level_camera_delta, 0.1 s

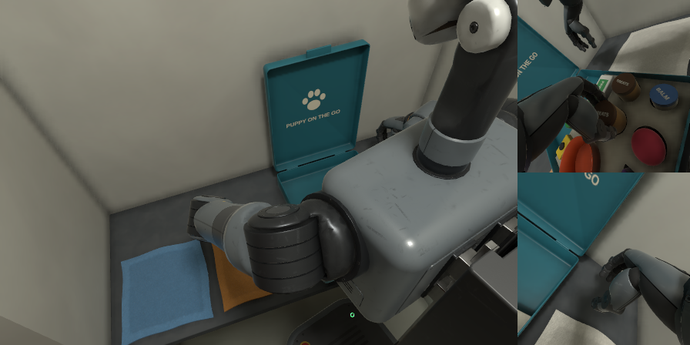R 358 810 775, 0 100 0, -31 0 95, 44, tips 17 17 124, 26 77 125, 6 77 125, -13 40 67. L 232 842 522, 1 100 0, -28 0 -96, 49, tips 17 -14 123, 26 -79 125, 6 -79 125, -14 -43 56. Base. Camera 930, -7 76 64, 100 9 0

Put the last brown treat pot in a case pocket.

R500500500500500500501t500500500i500500500m500499500r500500499 L500505500500500500485t500486498i499507499m500507498r500500500 B500500500
